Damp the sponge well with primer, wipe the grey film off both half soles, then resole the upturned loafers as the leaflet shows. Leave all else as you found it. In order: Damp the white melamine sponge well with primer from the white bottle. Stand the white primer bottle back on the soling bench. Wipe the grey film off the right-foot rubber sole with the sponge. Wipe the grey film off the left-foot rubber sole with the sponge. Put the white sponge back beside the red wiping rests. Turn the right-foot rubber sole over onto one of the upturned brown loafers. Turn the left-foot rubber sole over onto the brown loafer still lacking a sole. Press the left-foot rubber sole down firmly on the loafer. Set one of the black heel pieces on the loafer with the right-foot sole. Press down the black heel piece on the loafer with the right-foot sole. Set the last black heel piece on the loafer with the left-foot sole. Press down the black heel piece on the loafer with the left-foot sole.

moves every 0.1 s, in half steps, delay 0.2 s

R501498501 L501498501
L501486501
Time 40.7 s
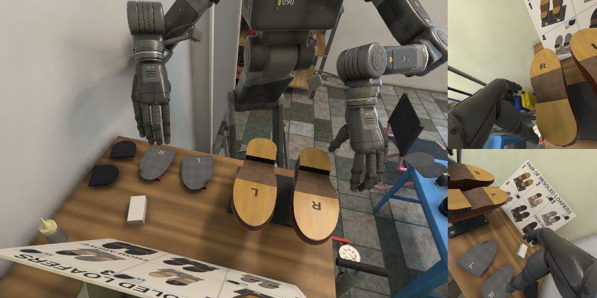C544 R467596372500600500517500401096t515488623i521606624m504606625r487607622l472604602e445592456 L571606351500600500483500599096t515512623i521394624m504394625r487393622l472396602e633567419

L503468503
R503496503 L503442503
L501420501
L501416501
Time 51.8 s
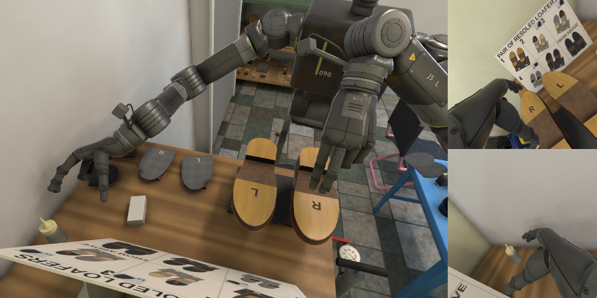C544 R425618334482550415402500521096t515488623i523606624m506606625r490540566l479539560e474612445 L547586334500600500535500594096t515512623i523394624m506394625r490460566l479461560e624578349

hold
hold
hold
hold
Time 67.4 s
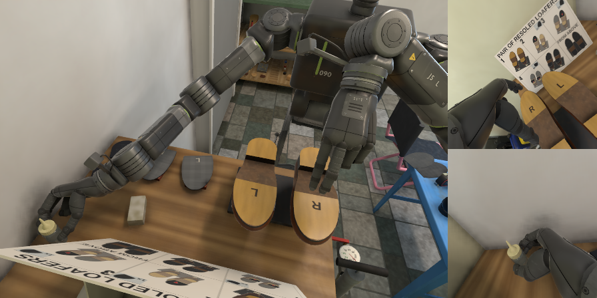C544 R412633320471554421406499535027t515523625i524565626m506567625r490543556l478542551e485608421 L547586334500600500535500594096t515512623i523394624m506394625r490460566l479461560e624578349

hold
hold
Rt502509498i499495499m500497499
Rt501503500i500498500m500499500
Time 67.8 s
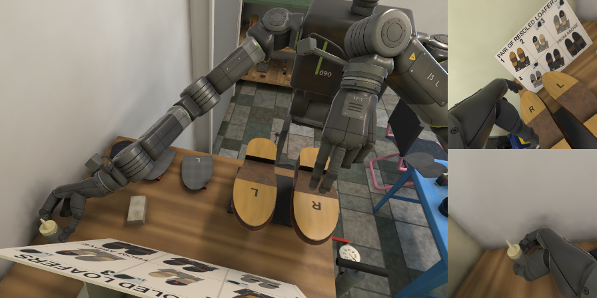C544 R412633321471554421406499535027t515523625i524565626m506566625r490543556l478542551e485608421 L547586334500600500535500594096t515512623i523394624m506394625r490460566l479461560e624578349

Rt500499500i500501500m500501500
Rt499499500i500501500m500501500
R503496500t499498500i500502500m500502500
Rt499498500i500502500m500503500
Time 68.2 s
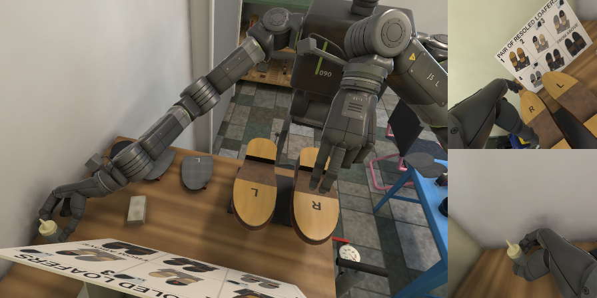C544 R412633321470555422406499535031t516522625i524567626m506568625r490543556l478542551e485608421 L547586334500600500535500594096t515512623i523394624m506394625r490460566l479461560e624578349

Rt500495500i500507500m500506500r500499501l500499501
Rt500491500i500512500m500511500r500500503l500500503
Rt500493500i499511500r500499504l500499504
Ri499506499r500497505l501498506
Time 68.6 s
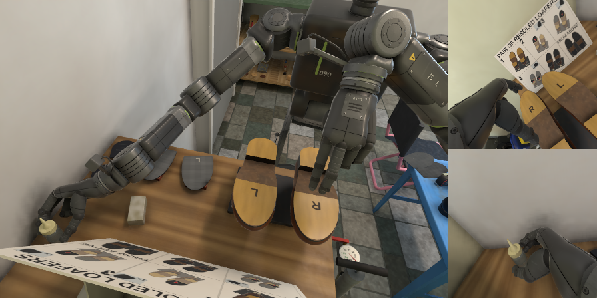C544 R412633320471555422406499535047t515515625i524577626m506577626r490542558l478542553e485608420 L547586334500600500535500594096t515512623i523394624m506394625r490460566l479461560e624578349

Rr500498506l501498504
Rl500500502
R503496503r500501503l500500502
R505490512r500500502
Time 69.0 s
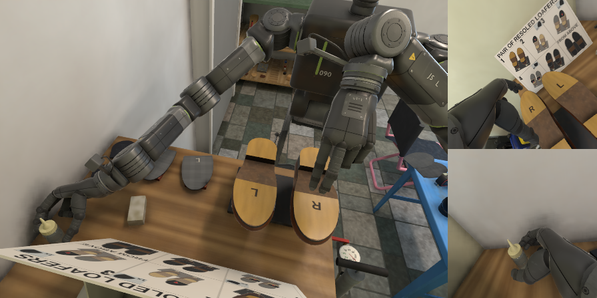C544 R412633320471555422406499535052t515513625i523580625m506580626r490540564l478540558e485608420 L547586334500600500535500594096t515512623i523394624m506394625r490460566l479461560e624578349

R510484520
R518476532503500500500e478510541
R527470540509496498500l501499500
R537472539521490497500
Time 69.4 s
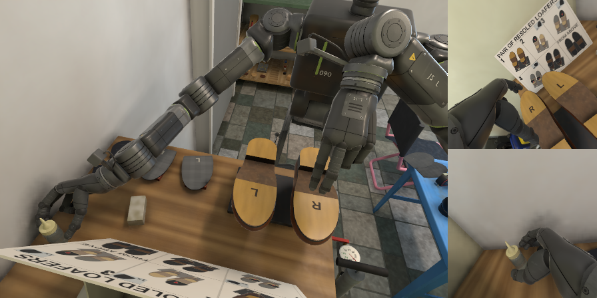C544 R415630326471556422406499535052t515513625i523580625m506580626r490540566l478540559e482610426 L547586334500600500535500594096t515512623i523394624m506394625r490460566l479461560e624578349

R548478533531484496500
R558484523543480494500
R563490516551478495500
R566490514554476495500
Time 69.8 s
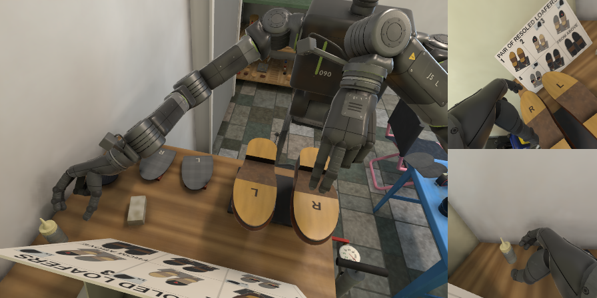C544 R424627332479572433403495525052t515513625i523580625m506580626r490540566l479539559e477609433 L547586334500600500535500594096t515512623i523394624m506394625r490460566l479461560e624578349

R566492514553474493500
R567492512553474493500
R564492512553476493500e506466462
R562492512551478495500e509466459
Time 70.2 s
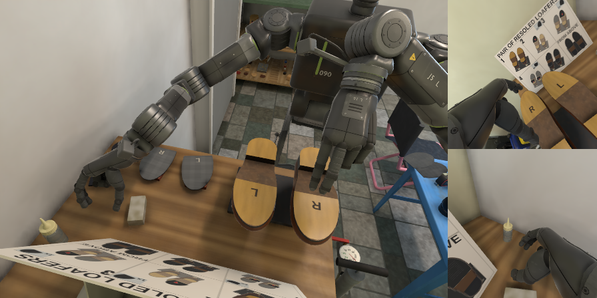C544 R438627336492593463400494505052t515513625i523580625m506580626r490540566l479539559e477604429 L547586334500600500535500594096t515512623i523394624m506394625r490460566l479461560e624578349

R555494510546480494500
R544496507534484496500
R527496506521490497500
R515498505511496498500
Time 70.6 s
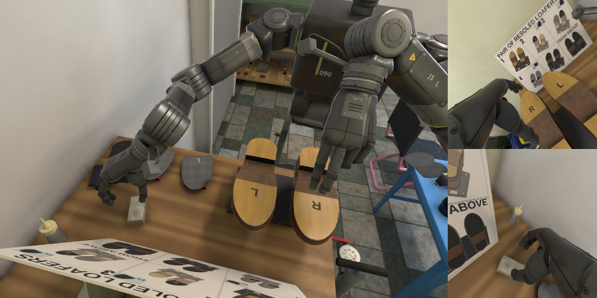C544 R449626339499600495401498489052t515513625i523580625m506580626r490540566l479539559e479599422 L548586334500600500535500594096t515512623i523394624m506394625r490460566l479461560e624578349

hold
hold
hold
R504508504
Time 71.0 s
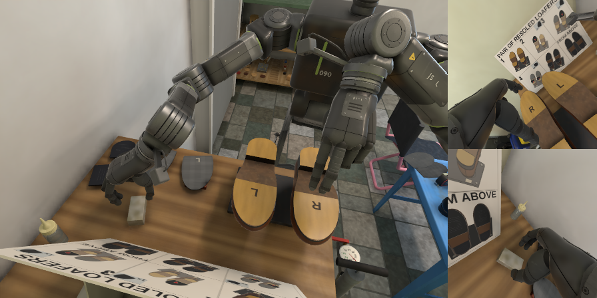C544 R451627340500600500401500487052t515513625i523580625m506580626r490540566l479539559e480598420 L547586334500600500535500594096t515512623i523394624m506394625r490460566l479461560e624578349

R507522507500498500500
R507536507
R505542506
R504536504
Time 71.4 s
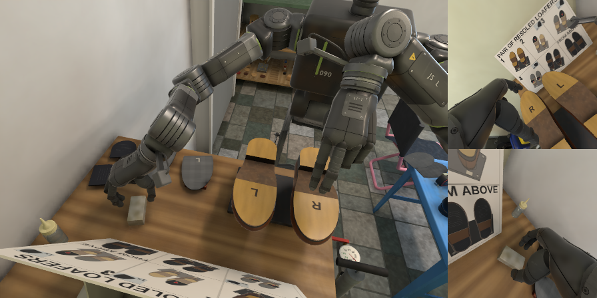C544 R452631341500600500401500486052t515513625i523580625m506580626r490540566l479539559e480601422 L547586334500600500535500594096t515512623i523394624m506394625r490460566l479461560e624578349

R503524503
hold
hold
hold
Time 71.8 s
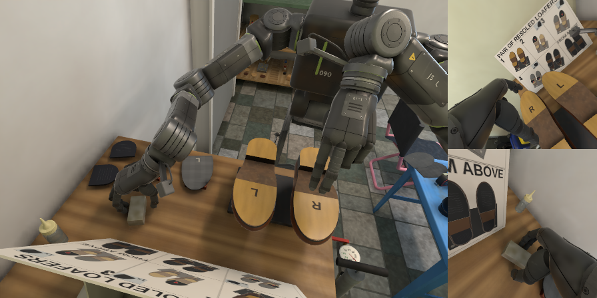C544 R452638341500600500401500486052t515513625i523580625m506580626r490540566l479539559e480604423 L547586334500600500535500594096t515512623i523394624m506394625r490460566l479461560e624578349

Rt500505500i500494500m500494500
Rt500511500i500489500m500488500
Rt500512500i500488500m500488500
Rt500512500i500488500m500489500
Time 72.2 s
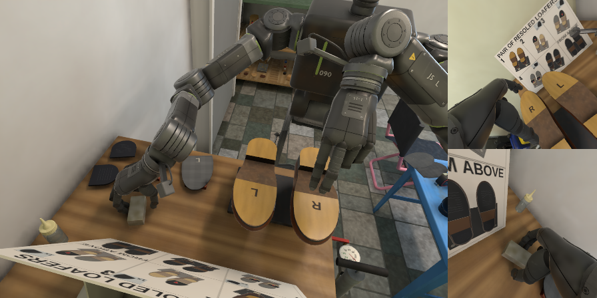C544 R452638341500600500401500486042t515517625i523575625m506574626r490540566l479539559e480604423 L547586334500600500535500594096t515512623i523394624m506394625r490460566l479461560e624578349

Rt500505499i500495500
Rt500506499i500495500
Rt501510498i500495499m500495498
Rt502524493i499489497m500489495r500500498l500501498
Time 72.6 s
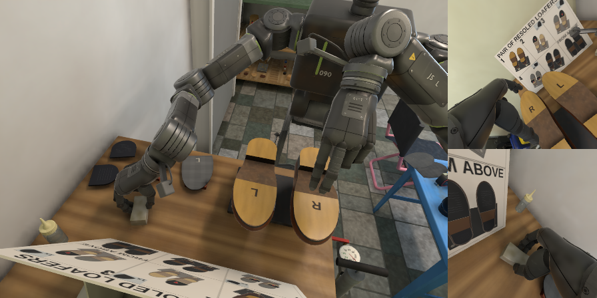C544 R452637341500600500401500486026t515525625i524566626m506565626r490540566l479539559e480604423 L547586334500600500535500594096t515512623i523394624m506394625r490460566l479461560e624578349

Rt504534486i498483494m499484492r500500497l501500497
Rt503526490i498487496m499487495r500500497l501500497
R503492503500498500500t501515494i498492497m500492497r500500497l501501497
R503482503t500508498i499495499m500495499r500500497l501500498
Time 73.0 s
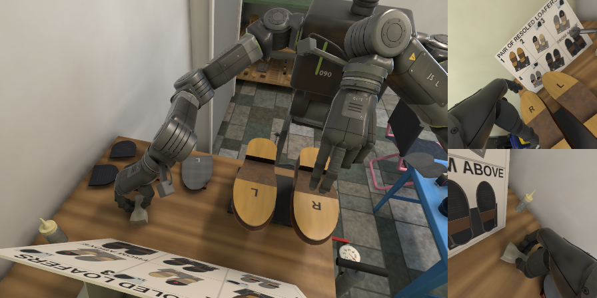C544 R452637341500600500401500486006t516539622i524560624m506559624r490540563l479539556e480604423 L547586334500600500535500594096t515512623i523394624m506394625r490460566l479461560e624578349

R507470507500494500500t500505499m500496499r500500497l500500498
R515462516499484501500t500503499i500496499m500497499r500500497l500500498
R524466530499470501500t500503499i500497499m500497499l500500498
R534480545500454500500t500503500i500498500m500497500r500501498l500501499e460500570
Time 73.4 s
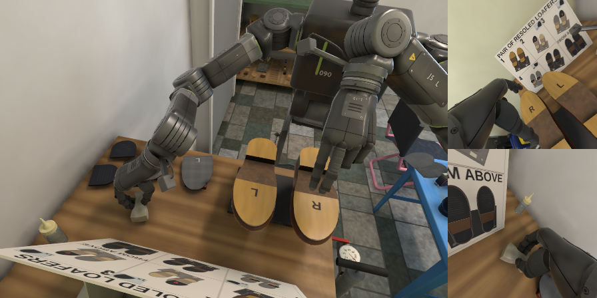C544 R453632343500600500402500480010t515535623i524560625m506560625r490540560l479540554e478603426 L547586334500600500535500594096t515512623i523394624m506394625r490460566l479461560e624578349

R539490553501444499500t500502500m500498500r500502500
R542494556501442499500i500498500l500501501
R545494556499440499500t500503499r500501502l500500502
R546496558499440499500r500500503l500499503
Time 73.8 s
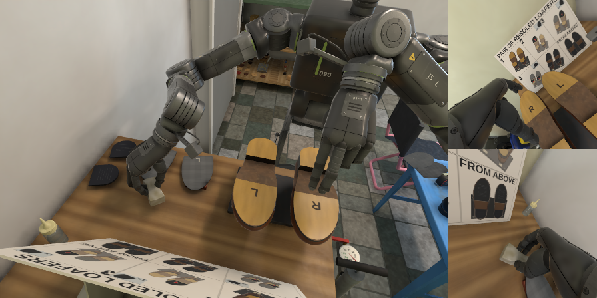C544 R462630355499600500420499440015t515531625i524561626m506560626r490541559l479541553e470603443 L547586334500600500535500594096t515512623i523394624m506394625r490460566l479461560e624578349

R546496558501440499500m500498499
R545496556501440499500r500499502l501499502
R545496556499438499500t501504499r500500502
R543496558499438499500l500500502
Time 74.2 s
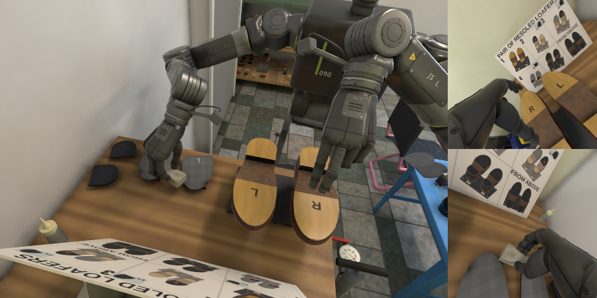C544 R470629366499600500449500414016t514530625i524561626m507561626r490541562l479539556e465599462 L547586334500600500535500594096t515512623i523394624m506394625r490460566l479461560e624578349

R542496556500442497500i499498499
R542496553500444497500r500500501l500500501
R536496543499454499500
R524496530499468499500
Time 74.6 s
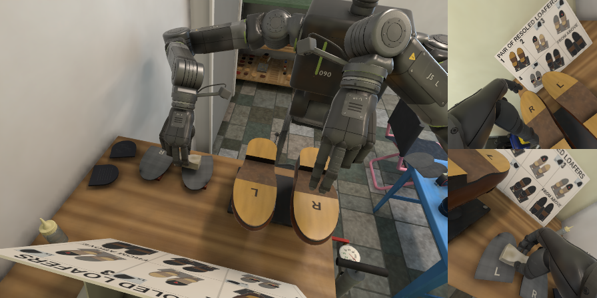C544 R479629378500600500491500400017t515529625i524561625m507561626r490541564l478539558e463590478 L547586334500600500535500594096t515512623i523394624m506394625r490460566l479461560e624578349

R513498518501480499500t500504500
R507498507
R504498502500498500500
Rr500500501
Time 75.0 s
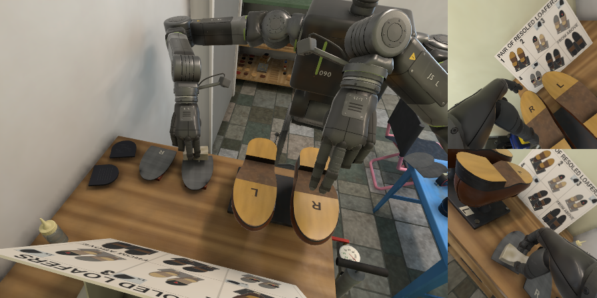C544 R482629382500600500507500400018t515528625i524561625m507561626r490541564l479539558e463586482 L547586334500600500535500594096t515512623i523394624m506394625r490460566l479461560e624578349

hold
R501506501
R500522503
R500530503
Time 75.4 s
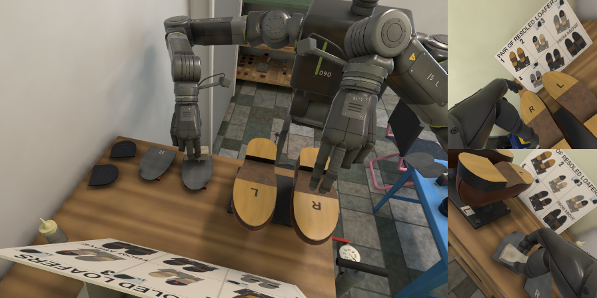C544 R482630382500600500507500400018t515528625i524561625m507561626r491541565l479539558e463586482 L547586334500600500535500594096t515512623i523394624m506394625r490460566l479461560e624578349

R501526501
R521516503
R555506505
R552504504i500499500
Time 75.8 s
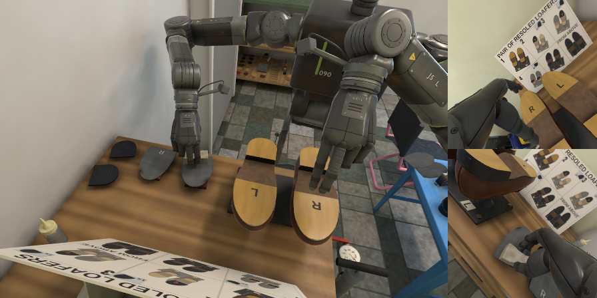C544 R483635382500600499507499400017t514528625i524560625m507560625r491541565l479539558e463586483 L547586334500600500535500594096t515512623i523394624m506394625r490460566l479461560e624578349

R503502500
R465500497
R449500497
R467500500
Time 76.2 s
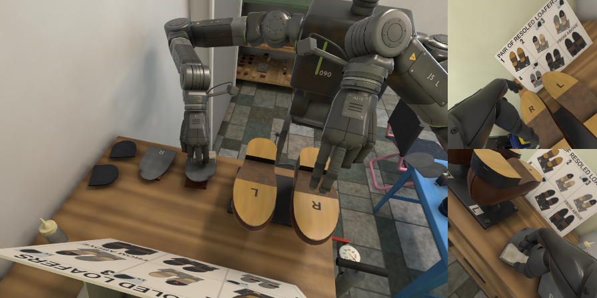C544 R486635382501600500507499400018t516528626i524561625m507560625r491541565l479539558e463587482 L548586334500600500535500594096t515512623i523394624m506394625r490460566l479461560e624578349

R510500502
R541500504
R555500505
R535500501
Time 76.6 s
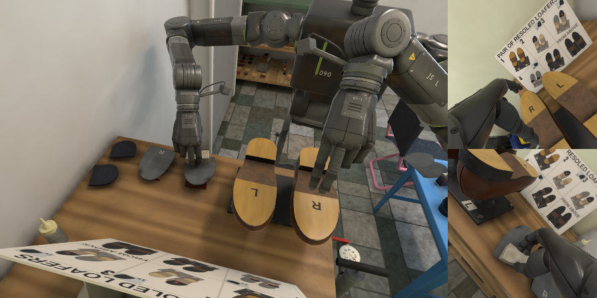C544 R485635382500600499507499400018t514528625i524561625m507560625r491541565l479539558e463587482 L547586334500600500535500594096t515512623i523394624m506394625r490460566l479461560e624578349

R495500494
R462500488
R450500486e499494496
R470500484
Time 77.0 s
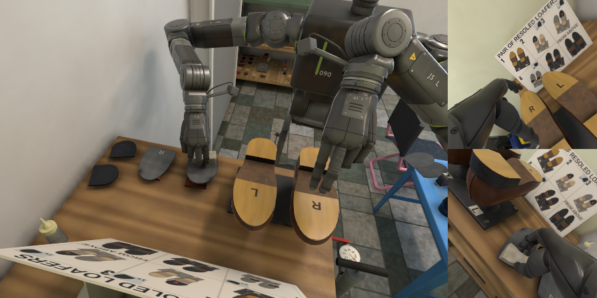C544 R486635381501600500507500400018t516527626i524561625m507560625r491541565l479539558e463588481 L548586334500600500535500594096t515512623i523394624m506394625r490460566l479461560e624578349

R509500486
R543502488
R557502486
R538500488
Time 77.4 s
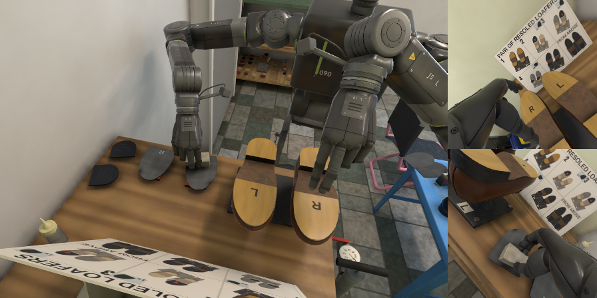C544 R487635378500600500507500400018t513527625i524561625m507560625r491541565l479539558e463590478 L547586334500600500535500594096t515512623i523394624m506394625r490460566l479461560e624578349

R493500493
R463502495
R449502494
R466502498
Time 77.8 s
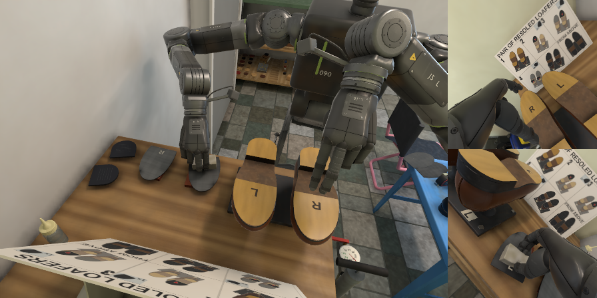C544 R485635376501600500507500400018t517527626i524561626m507560625r491541565l479539558e464592476 L548586334500600500535500594096t515512623i523394624m506394625r490460566l479461560e624578349

R507502505
R541502509
R553502512
R535502515
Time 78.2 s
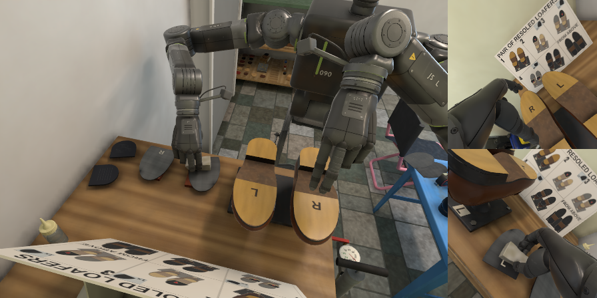C544 R487635377500600499507499400018t514528625i524562626m507560625r491541565l479539558e464592476 L547586334500600500535500594096t515512623i523394624m506394625r490460566l479461560e624578349

R493502517
R464502516
R448502517
R469500514
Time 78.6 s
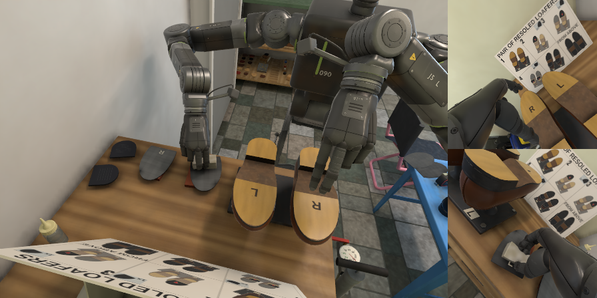C544 R486635379500600499507499400018t515529625i524562626m507561626r491541565l479539558e463590479 L548586334500600500535500594096t515512623i523394624m506394625r490460566l479461560e624578349

R515502511
R538496506
R527486500
R507478478
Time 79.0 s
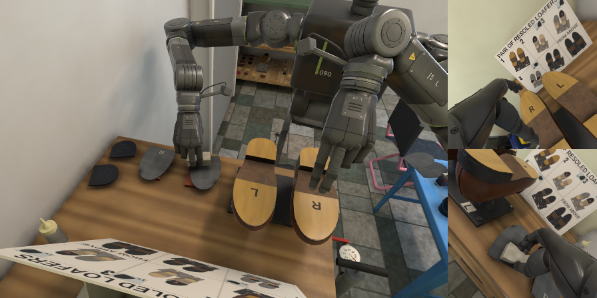C544 R486635381500600500507500400018t514529625i524562626m507561626r491541565l479539558e463588481 L547586334500600500535500594096t515512623i523394624m506394625r490460566l479461560e624578349

R495478443
R490484423
R490490426
R495494449
